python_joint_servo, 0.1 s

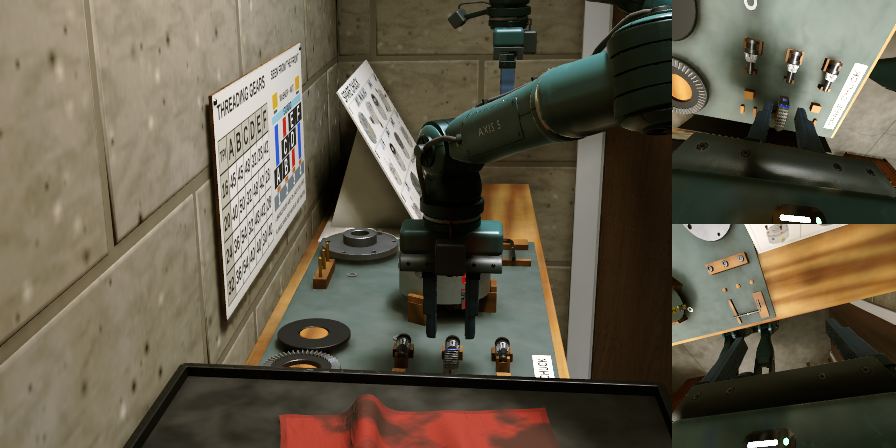R joints 129 73 -113 114 106 -98 41, 378 -341 244, -1 0 -100, -1 -100 0, 110. L joints 107 47 -122 106 97 -68 -34, 444 223 81, 0 0 -100, -100 -1 0, 32. Torso joints 427. Base. Camera 406 1196 505, 16 -94 -30, -99 -16 -3
right.servo_j([2.243, 1.266, -1.974, 1.993, 1.851, -1.715, 0.714])
right.gripper.move(0.110)
left.servo_j([1.871, 0.813, -2.131, 1.856, 1.686, -1.190, -0.597])
left.gripper.move(0.032)
torso.move(0.427)
base.move(0.000, 0.000, 0.000)

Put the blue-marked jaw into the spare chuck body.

left.servo_j([1.843, 0.807, -2.136, 1.848, 1.665, -1.169, -0.592])
left.gripper.move(0.026)
